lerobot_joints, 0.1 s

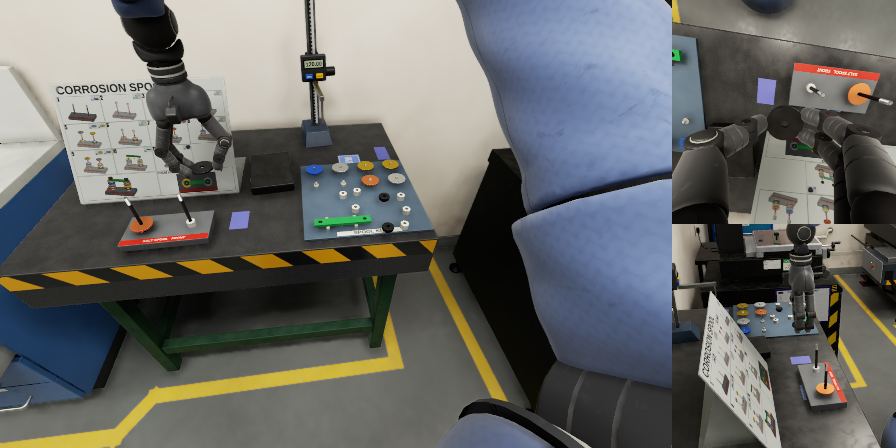R joints 125 13 -117 94 -70 32 90, 777 25 165, 0 0 -100, 19 98 0, 41, tips 0 -33 176, 15 31 178, -15 30 178. Torso joints 511. Base. Camera 132 -34 531, 67 -27 -69, -38 -93 0
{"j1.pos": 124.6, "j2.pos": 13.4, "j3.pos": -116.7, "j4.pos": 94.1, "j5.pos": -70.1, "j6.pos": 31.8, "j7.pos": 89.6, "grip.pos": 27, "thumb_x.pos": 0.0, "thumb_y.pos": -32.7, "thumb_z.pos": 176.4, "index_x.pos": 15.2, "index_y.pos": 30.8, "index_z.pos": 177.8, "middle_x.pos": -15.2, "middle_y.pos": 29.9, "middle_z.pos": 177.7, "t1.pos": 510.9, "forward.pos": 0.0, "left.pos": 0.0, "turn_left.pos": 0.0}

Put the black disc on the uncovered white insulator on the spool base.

{"j1.pos": 123.3, "j2.pos": 10.2, "j3.pos": -115.5, "j4.pos": 92.1, "j5.pos": -69.5, "j6.pos": 31.7, "j7.pos": 93.6, "grip.pos": 17, "thumb_x.pos": 0.0, "thumb_y.pos": -24.0, "thumb_z.pos": 174.1, "index_x.pos": 15.2, "index_y.pos": 22.8, "index_z.pos": 176.0, "middle_x.pos": -15.2, "middle_y.pos": 22.5, "middle_z.pos": 175.9, "t1.pos": 509.7, "forward.pos": 0.0, "left.pos": 0.0, "turn_left.pos": 0.0}
